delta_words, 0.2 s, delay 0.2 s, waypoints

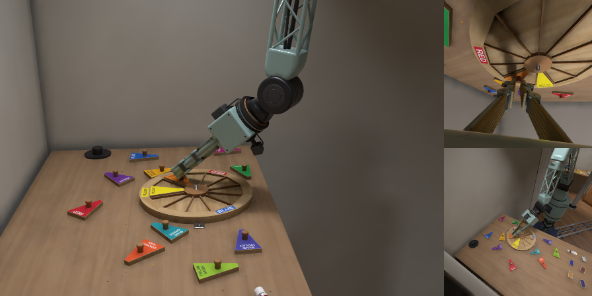R -99 522 1252, -68 67 30, -41 -1 -91, 13. Base. Camera 577, 0 35 94, 100 0 0

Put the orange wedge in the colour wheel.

R down 1 near 1 tipaway 0 open 9 B500500500
